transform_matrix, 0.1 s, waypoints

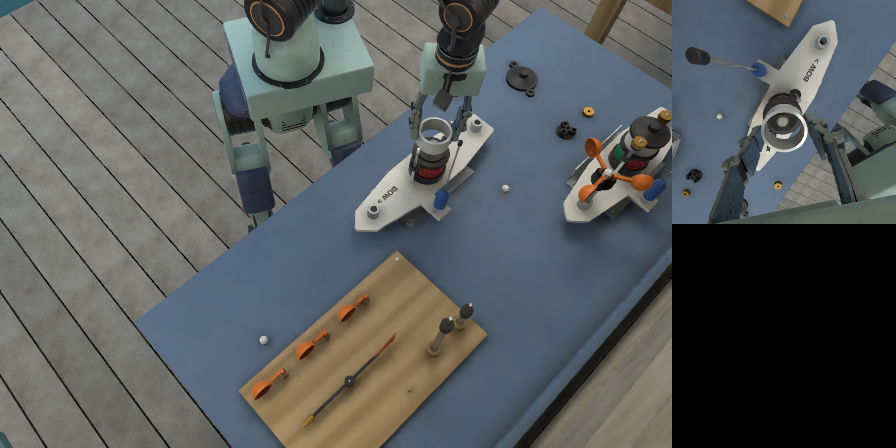R 305 208 184, 0 -1 -100, -35 -94 0, 62. Base. Camera 852 -168 1004, -45 15 -88, 31 95 0
matrix: 0.937 -0.348 0.004 0.305 -0.348 -0.937 -0.007 0.208 0.006 0.005 -1.000 0.184; gripper: 0.062
base: 0.000 0.000 0.000

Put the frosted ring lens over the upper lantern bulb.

matrix: 0.937 -0.348 0.006 0.307 -0.348 -0.937 -0.008 0.211 0.008 0.005 -1.000 0.162; gripper: 0.051
